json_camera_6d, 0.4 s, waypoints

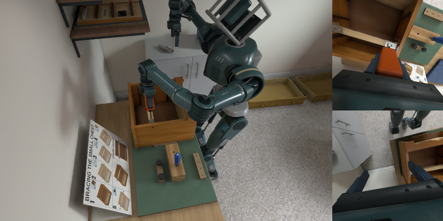R 53 -437 1242, 1 67 75, 18 73 -66, 110. L -84 -46 1028, -1 67 74, 24 72 -65, 42. Base. Camera 1850, 0 -67 -75
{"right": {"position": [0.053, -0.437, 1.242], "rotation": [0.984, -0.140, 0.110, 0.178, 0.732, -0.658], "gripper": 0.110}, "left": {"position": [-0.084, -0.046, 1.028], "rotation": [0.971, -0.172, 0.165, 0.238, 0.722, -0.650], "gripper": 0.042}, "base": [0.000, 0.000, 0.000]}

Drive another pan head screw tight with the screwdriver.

{"right": {"position": [0.053, -0.438, 1.242], "rotation": [0.984, -0.140, 0.111, 0.178, 0.732, -0.658], "gripper": 0.110}, "left": {"position": [-0.084, -0.052, 1.021], "rotation": [0.929, -0.268, 0.257, 0.371, 0.690, -0.621], "gripper": 0.030}, "base": [0.000, 0.000, 0.000]}
